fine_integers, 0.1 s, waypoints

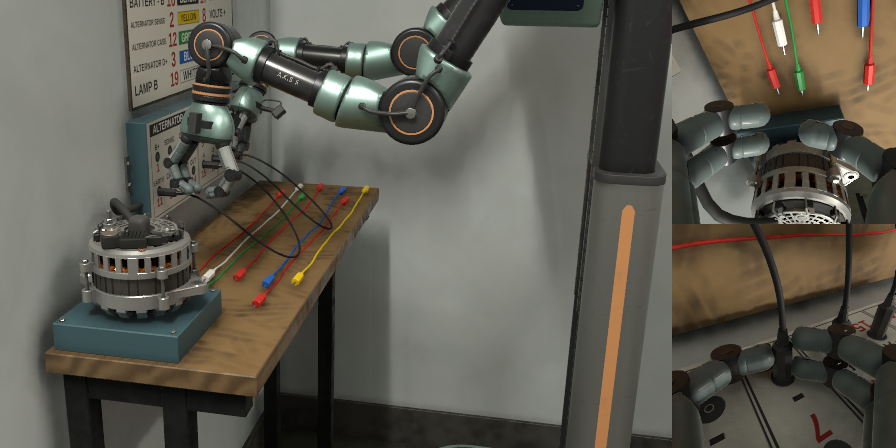R 640 -95 130, 17 47 -87, -4 88 47, 10, tips 0 -15 129, 12 13 131, -12 12 131. L 554 284 155, 10 12 -99, -96 28 -6, 19, tips 0 19 130, 12 -17 130, -12 -17 131. Base. Camera 81 1459 501, 20 -93 -30, -98 -22 1
63990,-9501,13018,98,28726,7241,1017,0,-1478,12918,1152,1321,13089,-1152,1176,13099,55449,28361,15538,-18035,23856,559,1888,0,1867,12961,1151,-1720,13034,-1152,-1742,13077,0,0,0

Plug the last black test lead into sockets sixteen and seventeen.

63963,-9462,12915,126,28756,7270,1200,0,-1587,12791,1152,1458,12969,-1152,1418,12983,55704,28723,14515,-18466,23533,601,1918,0,1858,12953,1152,-1731,13026,-1151,-1775,13112,43,9,2
